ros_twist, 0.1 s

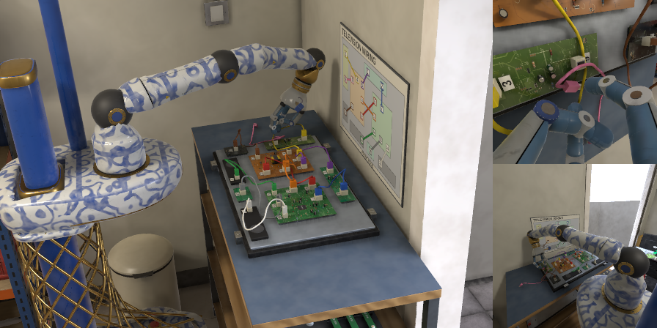R 567 180 66, -48 -3 -88, -70 62 35, 31, tips 0 28 103, 18 10 147, -18 11 147. Base. Camera 107 -1742 1053, 15 86 -49, 98 -21 -6

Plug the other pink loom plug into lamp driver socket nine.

twist: {linear: {x: 0.001, y: -0.002, z: -0.021}, angular: {x: 0.00, y: 0.00, z: 0.00}}
gripper: {position: 0.031}
thumb: {thumb_x: 0.000, thumb_y: 0.000, thumb_z: 0.000}
index: {index_x: 0.000, index_y: 0.000, index_z: 0.000}
middle: {middle_x: 0.000, middle_y: 0.000, middle_z: 0.000}
cmd_vel: {linear: {x: 0.000, y: 0.000}, angular: {z: 0.00}}
